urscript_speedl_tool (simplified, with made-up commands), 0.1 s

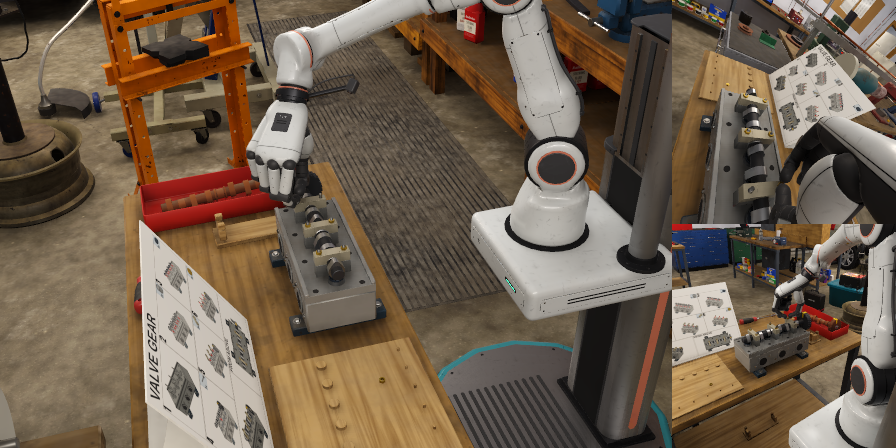R -122 805 1277, 2 100 0, -34 1 -94, 0, tips 24 53 155, 27 78 157, 9 61 104, -14 57 93, -31 56 83. Base. Camera 958, -3 56 83, 100 5 0

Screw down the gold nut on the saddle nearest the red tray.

speedl(in_tool([-0.006, -0.011, 0.000, 0.04, -0.08, 1.56]), a=5)
rq_move(255)
set_thumb([0.000, 0.000, 0.000])
set_index([0.000, 0.000, 0.000])
set_middle([0.000, 0.001, -0.009])
set_ring([0.000, 0.000, 0.000])
set_little([0.000, 0.000, 0.000])
set_base([0.000, 0.000, 0.00])
